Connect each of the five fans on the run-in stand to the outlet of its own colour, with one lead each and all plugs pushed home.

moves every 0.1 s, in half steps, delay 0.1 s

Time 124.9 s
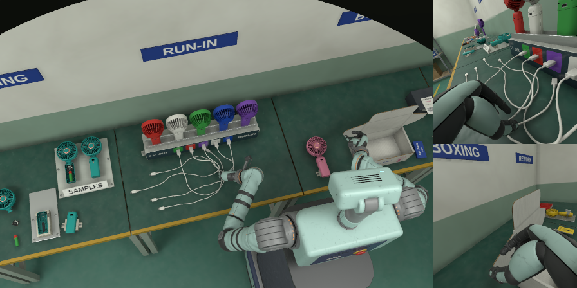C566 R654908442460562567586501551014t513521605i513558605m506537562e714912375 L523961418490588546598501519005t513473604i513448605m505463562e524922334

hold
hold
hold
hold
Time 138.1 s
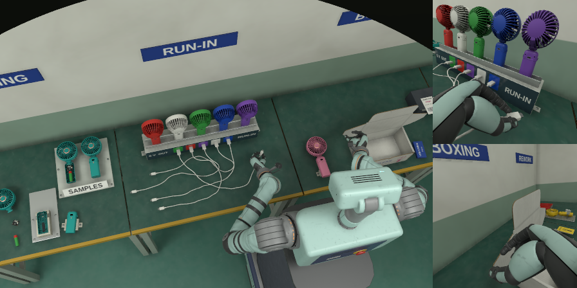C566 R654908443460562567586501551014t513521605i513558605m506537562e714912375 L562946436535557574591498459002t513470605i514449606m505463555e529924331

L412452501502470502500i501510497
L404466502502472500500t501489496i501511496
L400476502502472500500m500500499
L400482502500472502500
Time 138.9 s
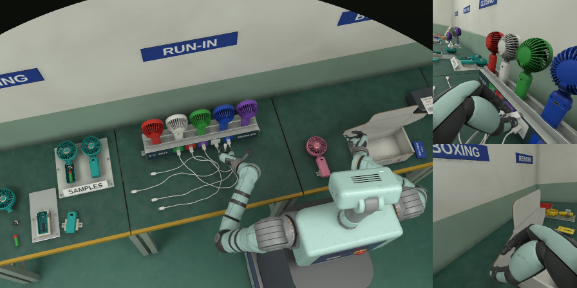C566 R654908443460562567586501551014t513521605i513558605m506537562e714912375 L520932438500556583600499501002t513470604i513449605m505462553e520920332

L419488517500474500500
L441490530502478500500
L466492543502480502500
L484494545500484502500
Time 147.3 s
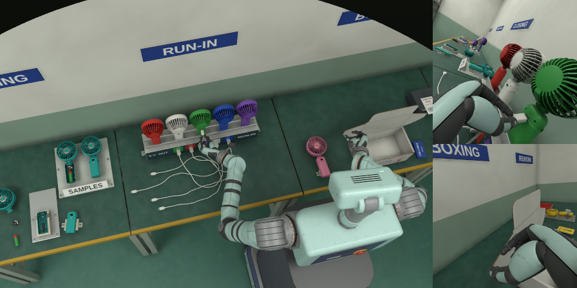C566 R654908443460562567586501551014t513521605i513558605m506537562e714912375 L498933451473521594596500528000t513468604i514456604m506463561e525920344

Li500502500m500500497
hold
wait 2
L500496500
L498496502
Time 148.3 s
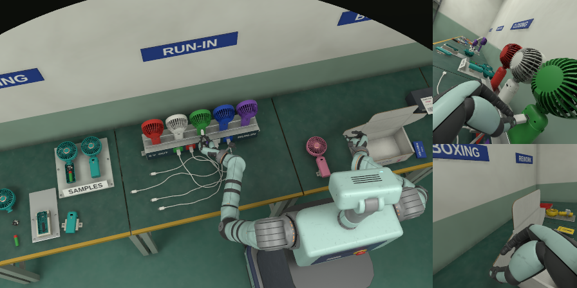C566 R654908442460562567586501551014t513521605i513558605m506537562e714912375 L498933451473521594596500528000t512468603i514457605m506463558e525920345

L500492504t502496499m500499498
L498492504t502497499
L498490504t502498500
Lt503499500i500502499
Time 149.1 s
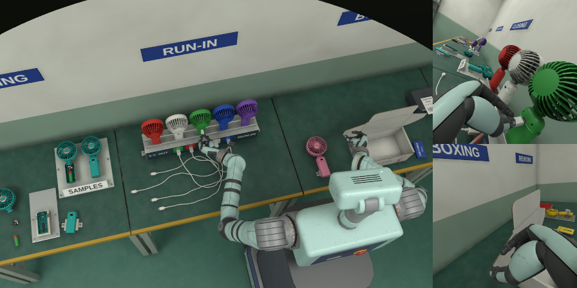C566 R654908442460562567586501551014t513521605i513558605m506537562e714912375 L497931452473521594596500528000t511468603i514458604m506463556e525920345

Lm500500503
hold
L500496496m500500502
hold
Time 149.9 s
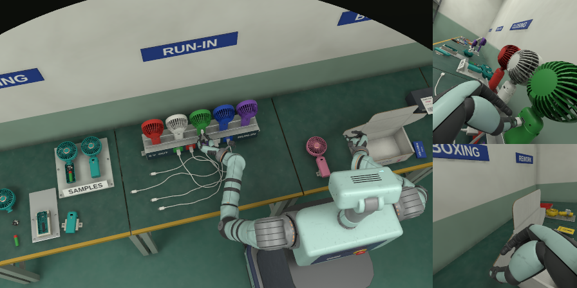C566 R654909443460562567586501551014t513521605i513558605m506537562e714912375 L497931452473521594596500528001t512471604i513450605m506463562e525920345

hold
hold
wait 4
L502496494
L502496492
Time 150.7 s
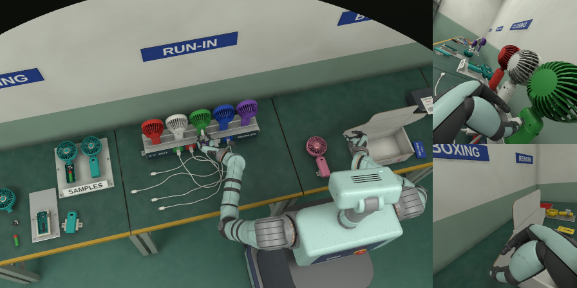C566 R654908443460562567586501551014t513521605i513558605m506537562e714912375 L497931452473521594596500528009t512476604i513445605m506463563e525920345

hold
hold
hold
L502506498t500495500i500505500
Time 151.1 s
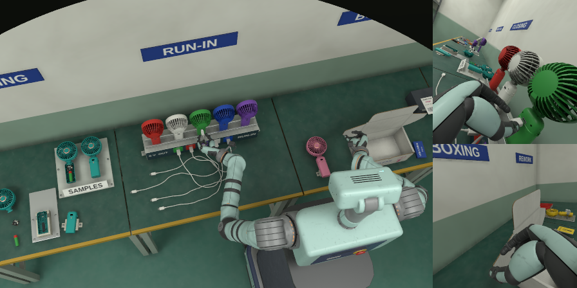C566 R654908443460562567586501551014t513521605i513558605m506537562e714912375 L498931451473521594596500528010t512476604i513445605m506463563e525920344

L504512498
L504510498i501505500
L504506498t500495500i500504500
Lt501497499i501504499m500500499
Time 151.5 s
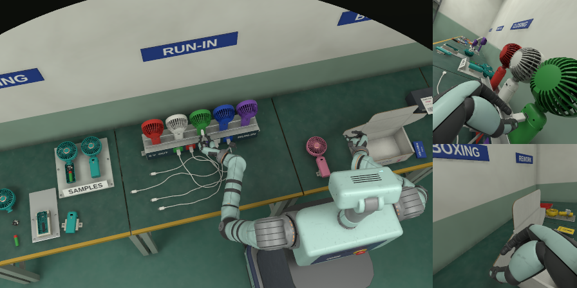C566 R654908443460562567586501551014t513521605i513558605m506537562e714912375 L498934451473521594596500528003t512472604i513450605m506463563e525920345

Lt501494498i501507498m500500497
Lt501494498i501507498
Lm500500497
Lt499504501i499496501m500500502
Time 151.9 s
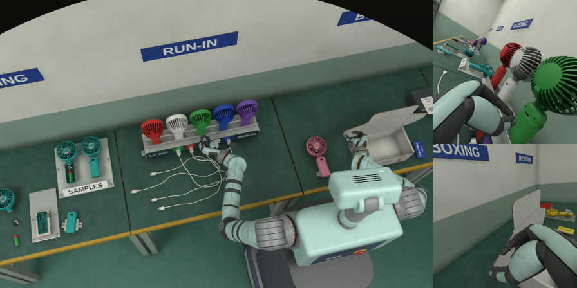C566 R654908443460562567586501551014t513521605i513558605m506537562e714912375 L498934451473521594596500528000t513466603i514456604m506463560e526920345

Lt500499500i500501500m500500502
Lt500502501i500497501m500500503
Lt500499500i500501500m500500501
Lt501496499i501504499m500500498
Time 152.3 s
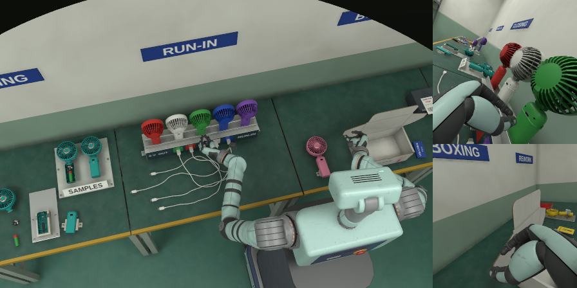C566 R654908443460562567586501551014t513521605i513558605m506537562e714912375 L498934451473521594596500528000t513468604i514455605m506463562e526920345

Lt500501501i500498501m499500500
hold
Li499497501
Lm500500501
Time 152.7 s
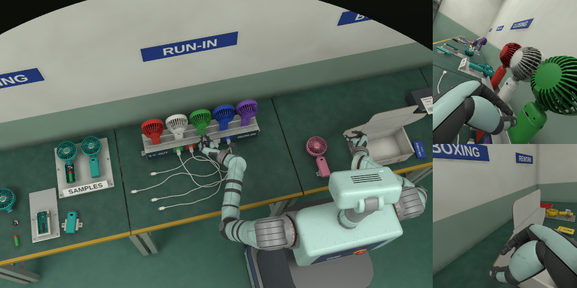C566 R654908443460562567586501551014t513521605i513558605m506537562e714912375 L498934451473521594596500528000t513468605i514453606m505463562e526920345

hold
hold
hold
hold
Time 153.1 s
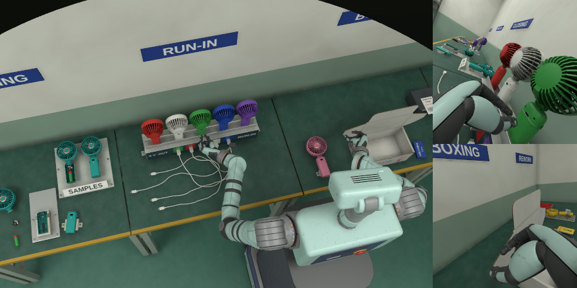C566 R654908443460562567586501551014t513521605i513558605m506537562e714912375 L498934451473521594596500528000t513469605i513453606m505463562e526920345

L511496474490496496500t500502500i500498500
L522496451478490493500t500508500i499492500
L530498445474486491500
L534504453474484489500
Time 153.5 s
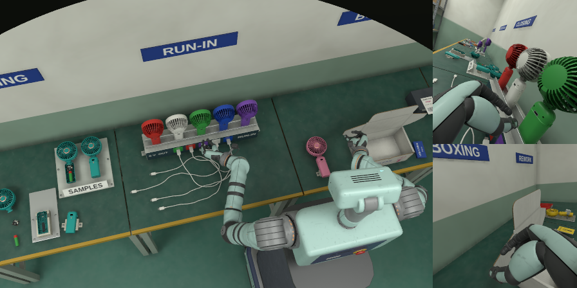C566 R654908443460562567586501551014t513521605i513558605m506537562e714912375 L501934444469532590595500532004t513473605i513449606m505463563e528922341

L533512469480478489500
L533518485484470491500
L534522497486468491500e544500548
L534526501488468490500e528490555
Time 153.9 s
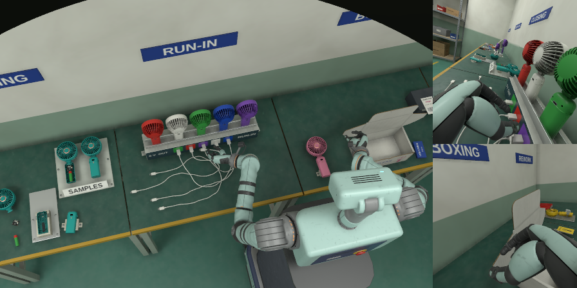C566 R654908442460562567586501551014t513521605i513558605m506537562e714912375 L508938438457547577587499549010t513477605i513445606m505463563e538925343

L532526501490468490500e524486557
L528526503488468492500e522482559
L518528507488470492500e516476565
L508528510488470490500e509468568
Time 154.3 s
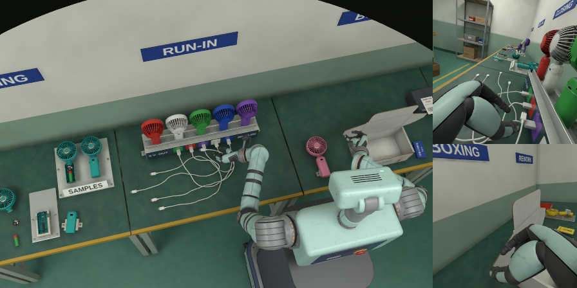C566 R654909443460562567586501551014t513521605i513558605m506537562e713912375 L515945439443556561573498569010t513477605i513445606m505463563e544922355

L495528514488470490500e509462570
L487526516490472490500
L492514508494484494500
L498502500
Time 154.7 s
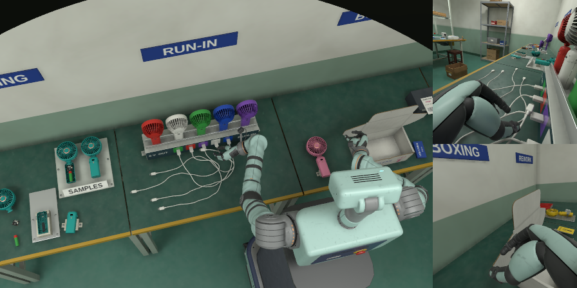C566 R654909443460562567586501551014t513521605i513558605m506537562e714912375 L513952442436563544556500583010t513477605i513445606m505463563e546914370

L500498496500500498500
L498496496
L496498500
L486512507
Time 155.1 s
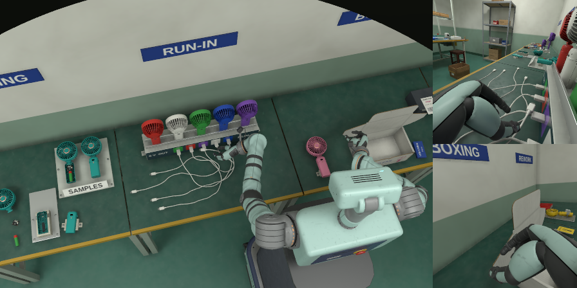C566 R654908442460562567586501551014t513521605i513558605m506537562e714912375 L513952442436564543556500583010t513477605i513445606m505463563e547913371

L473524515
L471522515
L480516509500500498500
L490506504
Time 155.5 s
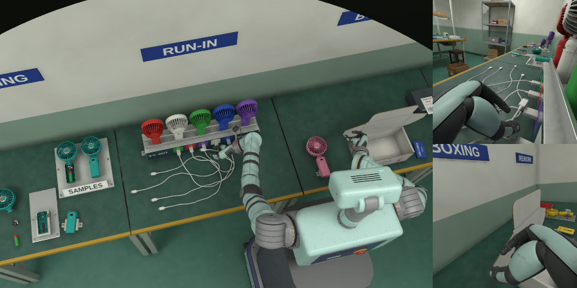C566 R654909443460562567586501551014t513521605i513558605m506537562e714912375 L508957445436564543556500583010t513477605i513445606m505463563e546910376

hold
hold
hold
Lt500496500i500505500
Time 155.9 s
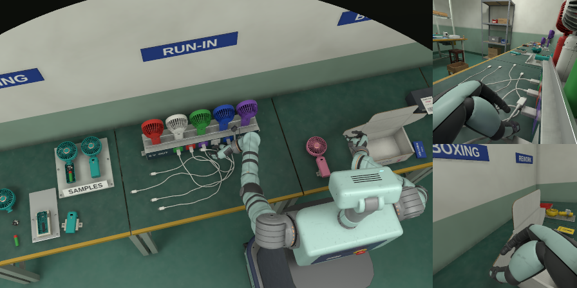C566 R654908443460562567586501551014t513521605i513558605m506537562e714912375 L508957445437565543556500583010t513477605i513445606m505463563e546909377

Lt500493500i501507500
Li501507500
Lt500494500i501507500
Lt500494499i501507499
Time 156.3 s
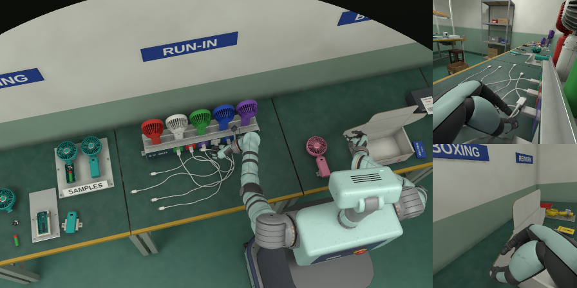C566 R654908443460562567586501551014t513521605i513558605m506537562e714912375 L508958446437565543556500583001t513471605i513452606m505463563e546909377

Lt500494500i501507499
Lt500494500i501507498
Lt500495500
Lt500492499i501506498
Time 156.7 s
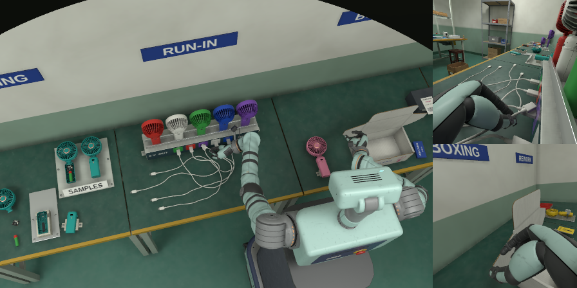C566 R654908443460562567586501551014t513521605i513558605m506537562e714912375 L508957445437565543556500583000t512467605i514455606m505463563e546909377

Lt501493498
Lt501489496i502511496m500500498
Lt502483494i503517493m500500497
Lt502482494i503517493
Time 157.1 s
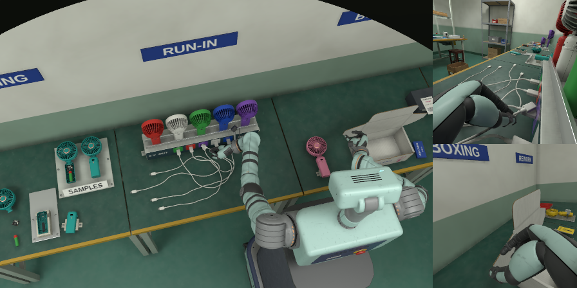C566 R654908443460562567586501551014t513521605i513558605m506537562e714912375 L508957445437565543556500583000t513465605i514456606m505463562e546909377

Lm500500497
hold
Lm500500497
hold
L500496496m500500497
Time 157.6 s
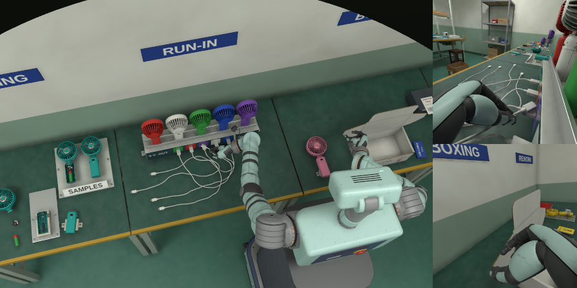C566 R654908443460562567586501551014t513521605i513558605m506537562e714912375 L508957445437565543556500583000t512465606i514455606m505463557e546909377

L504486490
L509474480m500500498
L515466473500506500500m500500498
L519464469500512500500
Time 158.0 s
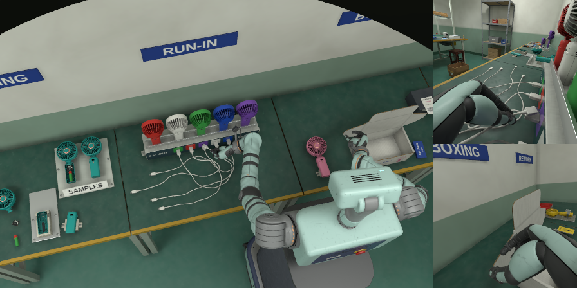C566 R654909443460562567586501551014t513521605i513558605m506537562e714912375 L509955444437565543556500583000t512465606i514455606m505463555e545911374

L525470467498522500500m500499498e486536437
L527476469498532500500e473532433
L529480473498536500500e462524437
L529484475498538500500e466518439
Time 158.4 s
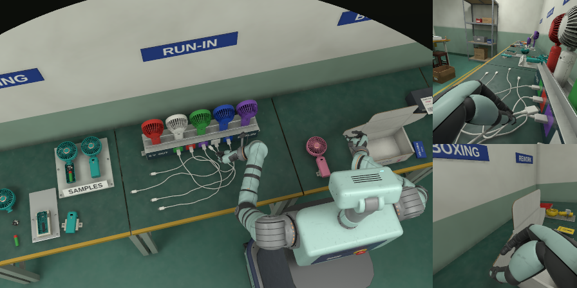C566 R654908443460562567586501551014t513521605i513558605m506537562e714912375 L515948437447566554571500570000t512465606i514455606m505462553e542919360

L529488477498538500500e482518439
L531488479498536500500e490516442
L535492481500536500500
L539494483500536500500
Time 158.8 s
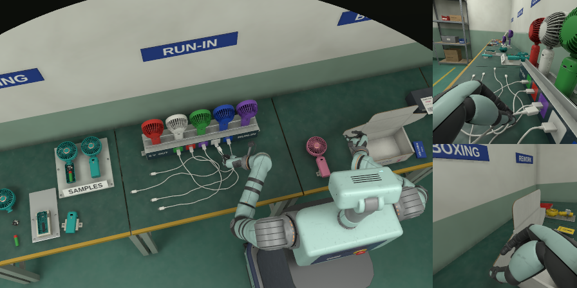C566 R654908443460562567586501551014t513521605i513558605m506537562e714912375 L523946433465567566588501547000t512465606i514455606m505462553e537923347

L545500486500538500500
L549504488500538500500
L550508490500536498500
L550510494500536498500
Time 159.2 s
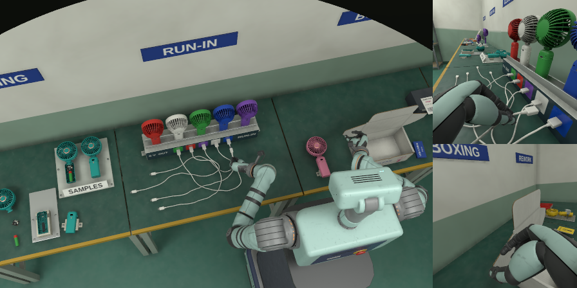C566 R654909443460562567586501551014t513521605i513558605m506537562e714912375 L534946430485567573598501520000t512465606i514455606m505462553e533924337

L550510496500538500500
L550508496500538500500
L548510494500538500500
L548510494500538500500
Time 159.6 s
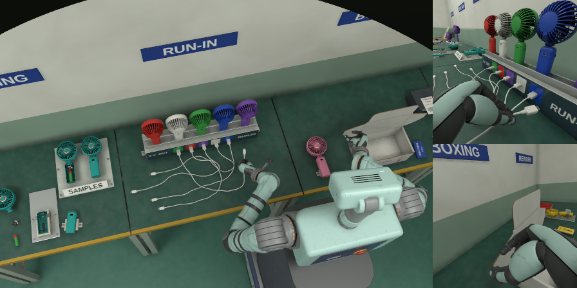C566 R654908443460562567586501551014t513521605i513558605m506537562e714912375 L546949429506567574600501492000t512465606i514455606m505462553e529924333

L550508496500536498500
L550510496500536498500
L548512496500538500500
L544516498500538500500
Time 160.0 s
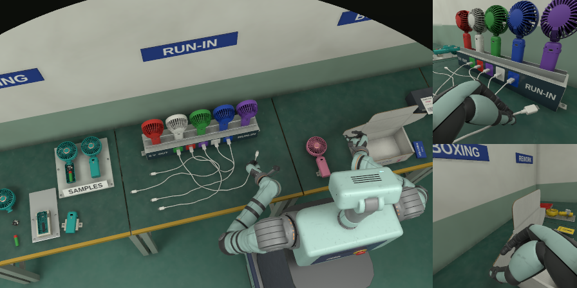C566 R654908443460562567586501551014t513521605i513558605m506537562e714912375 L558952428526567569593500464000t512465606i514455606m505462553e524922331

L532530497500534500500
L520544497500530498500
L506550492500524498500
L494548490500518500500
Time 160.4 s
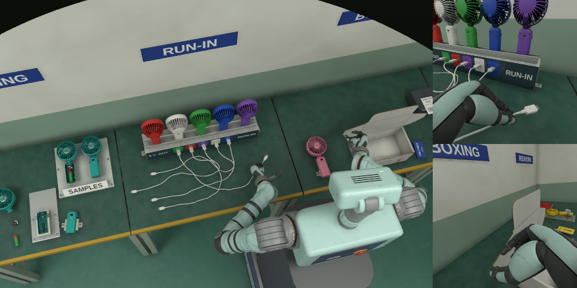C566 R654908443460562567586501551014t513521605i513558605m506537562e714912375 L565959428541567562583500444000t512465606i514455606m505462553e520920331

L488538488
L489526486
L494512490
hold
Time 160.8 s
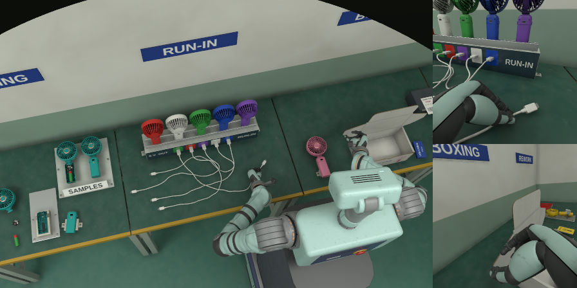C566 R654908443460562567586501551014t513521605i513558605m506537562e714912375 L563969425546567558578500438000t512465606i514455606m505462553e519919329

hold
Lt501487496i502514495
Lt501490497i502511497
Lm500500501
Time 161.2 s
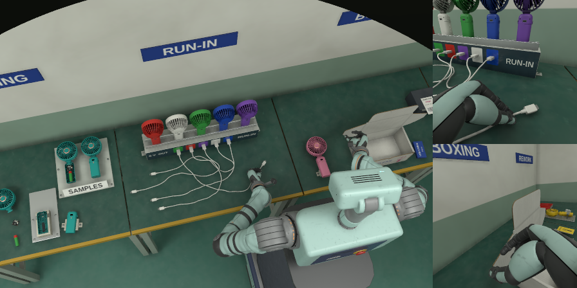C566 R654908443460562567586501551014t513521605i513558605m506537562e714912375 L563969425546567558578500438000t512465606i514456606m505462553e519919328

L500496500
Lm500501502
hold
hold
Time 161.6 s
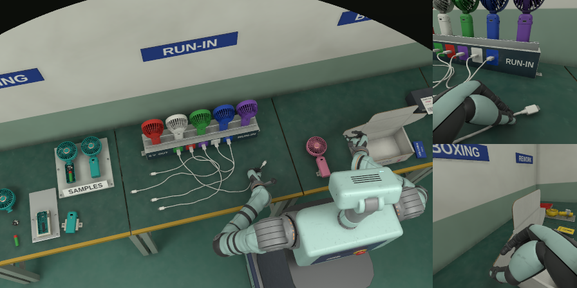C566 R654908443460562567586501551014t513521605i513558605m506537562e714912375 L563969425546567558578500438000t513465606i514456606m505463554e519919329

Lt500489496i501511496
hold
L500498500496500502500t501489497i502510497
L500498500486502511500t501496499i501503499m500500502
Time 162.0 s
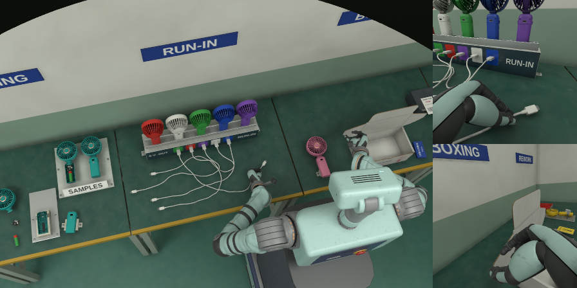C566 R654908443460562567586501551014t513521605i513558605m506537562e714912375 L563969425546568558578500438000t512466606i514457605m505463555e519919329

L502498500481502515500t500506499i499493500m500500505
L502498500488500510500t500512499i498489500m500500505
L500494498496500502500t500513498i498488499m500500505
L498484496504500496500t499513498i499491499m500501503
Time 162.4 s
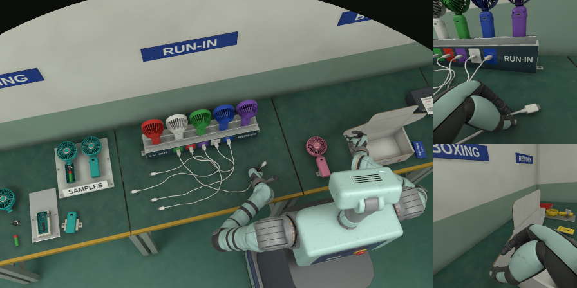C566 R654909443460562567586501551014t513521605i513558605m506537562e714912375 L563969425541576550578500437002t514470605i513449606m505463559e517918333

L494474492510498494500t499506500i499497500m500500502
L489466484512496490500t500501500m500500501
L487464479514496489500
L487466479514498491500t500498500i500501500
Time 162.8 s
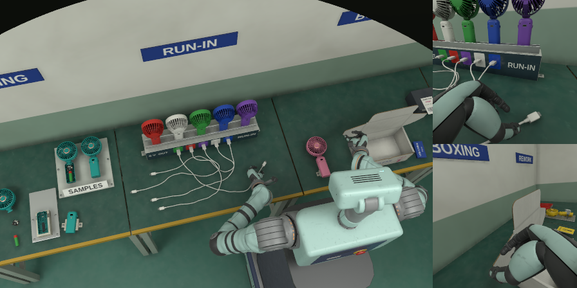C566 R654908443460562567586501551014t513521605i513558605m506537562e714912375 L561963423544570556579500439013t513479604i512444606m505464562e515917329

L489472484510498492500
L494484492506498496500
hold
hold
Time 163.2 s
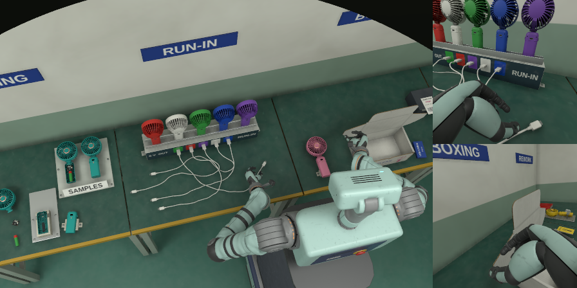C566 R654908442460562567586501551014t513521605i513558605m506537562e714912375 L560959421546564561580500440011t513477604i513444605m505464562e513916323

hold
L500498498
hold
L502498500500500498500
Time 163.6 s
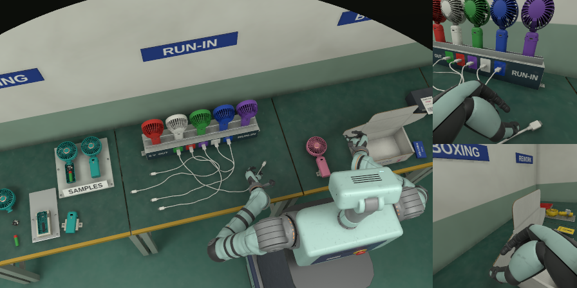C566 R654908443460562567586501551014t513521605i513558605m506537562e714912375 L560959421546564561580500440011t513477604i513444605m505464562e513916323

L512508512502498496500
L521518527504494494500
L527524533506494492500
L529524535506494492500
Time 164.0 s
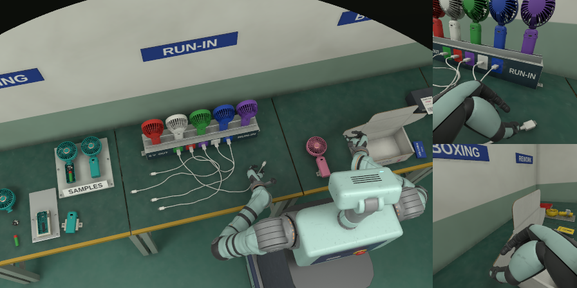C566 R654908442460562567586501551014t513521605i513558605m506537562e714912375 L563962425547561564581499442011t513477604i513444605m505464562e517919325

L523524527504494496500
L515526519504496498500
L510522510
L504514504
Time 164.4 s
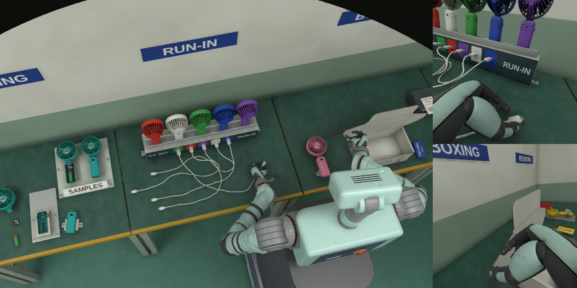C566 R654909443460562567586501551014t513521605i513558605m506537562e713912375 L567968431546557568583498445011t513477604i513444605m505464562e526923330

L502506502
hold
hold
hold
Lt500496500i500505500
